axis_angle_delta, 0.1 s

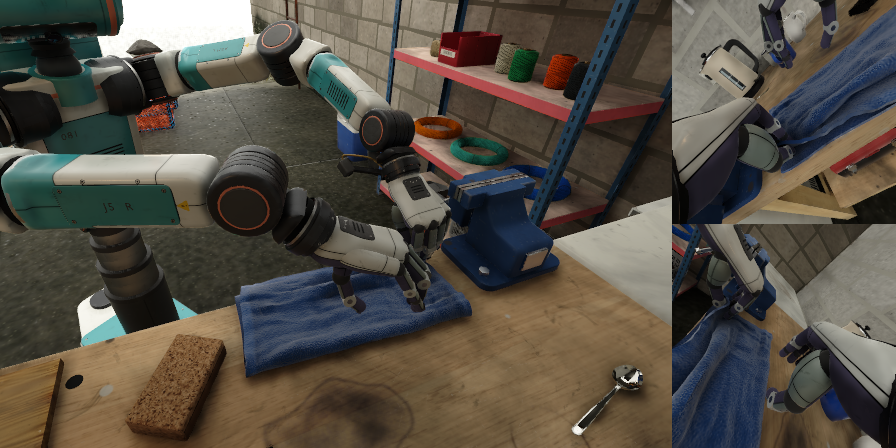R 801 -17 229, 27 7 -96, 74 62 25, 51, tips 14 14 121, 21 81 123, 4 80 122, -13 81 119, -27 82 106. L 785 135 178, 17 -6 -98, -82 55 -17, 0, tips 16 -41 122, 21 -54 121, 4 -50 124, -12 -48 120, -28 -50 106. Camera 914 -318 566, -44 69 -58, 84 55 2

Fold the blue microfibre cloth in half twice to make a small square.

right position: -0.8 -1.1 0.2; rotation: -0.59 0.33 0.73 8.8; gripper: 5.0; thumb: 0.1 0.1 0.1; index: 0.0 -0.1 0.0; middle: 0.0 0.0 0.0; ring: 0.0 0.0 0.0; little: -0.1 0.0 0.0
left position: 0.1 0.0 -0.4; rotation: 0.51 0.86 0.00 8.6; gripper: 0.0; thumb: 0.6 -3.8 -2.5; index: -0.2 2.2 -1.0; middle: 0.2 1.5 -0.8; ring: 0.0 0.0 0.0; little: 0.0 0.0 0.0
